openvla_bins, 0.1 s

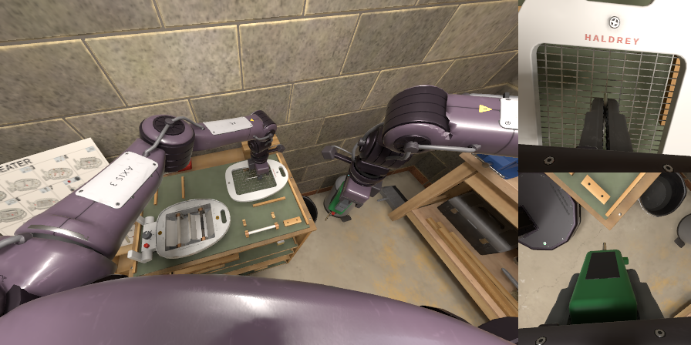R 231 75 499, 0 58 81, 48 -72 51, 42. L 2 15 789, 0 59 81, 25 78 -57, 3. Base. Head 5 54. Camera 741, 0 -58 -81

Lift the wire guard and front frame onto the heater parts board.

128 128 128 128 128 128 72 129 133 137 128 128 128 0 128 128 128 128 128
